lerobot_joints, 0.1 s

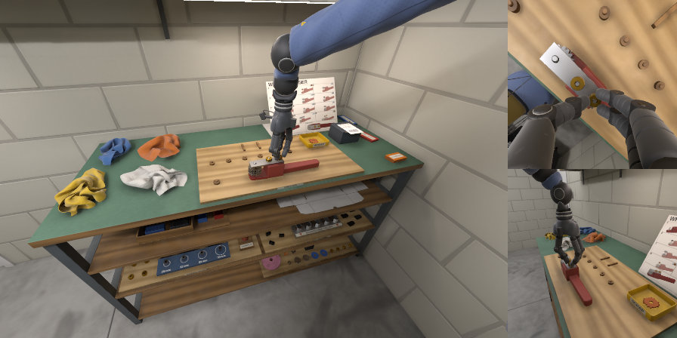R joints 136 25 -139 106 -55 32 -159, 763 -185 107, 1 0 -100, 79 -61 1, 10, tips 0 -15 176, 15 15 177, -15 19 178. Torso joints 522. Camera 141 -12 512, 79 -9 -60, -12 -99 0
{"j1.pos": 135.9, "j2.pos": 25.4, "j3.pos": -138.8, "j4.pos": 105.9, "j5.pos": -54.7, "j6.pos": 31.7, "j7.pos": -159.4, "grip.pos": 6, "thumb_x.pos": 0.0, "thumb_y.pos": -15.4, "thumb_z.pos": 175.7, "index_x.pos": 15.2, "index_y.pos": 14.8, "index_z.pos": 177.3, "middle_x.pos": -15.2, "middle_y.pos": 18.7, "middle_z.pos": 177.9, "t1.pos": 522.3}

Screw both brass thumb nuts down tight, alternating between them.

{"j1.pos": 131.3, "j2.pos": 29.0, "j3.pos": -130.7, "j4.pos": 105.0, "j5.pos": -63.6, "j6.pos": 28.9, "j7.pos": -136.3, "grip.pos": 0, "thumb_x.pos": 0.0, "thumb_y.pos": -13.0, "thumb_z.pos": 174.9, "index_x.pos": 15.2, "index_y.pos": 13.7, "index_z.pos": 176.5, "middle_x.pos": -15.2, "middle_y.pos": 13.8, "middle_z.pos": 176.3, "t1.pos": 520.8}
